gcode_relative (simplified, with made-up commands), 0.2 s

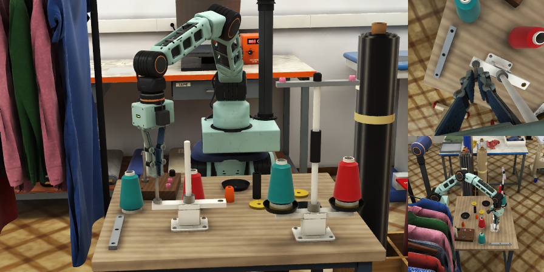R 580 -237 166, 0 1 -100, -65 76 0, 9. Base. Camera 2078 -131 656, -97 2 -26, 2 100 -2

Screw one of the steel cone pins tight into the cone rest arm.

G91 G1 X-0.2 Y-0.1 Z-0.3 A0.0 B0.2 C-22.9 S0.0
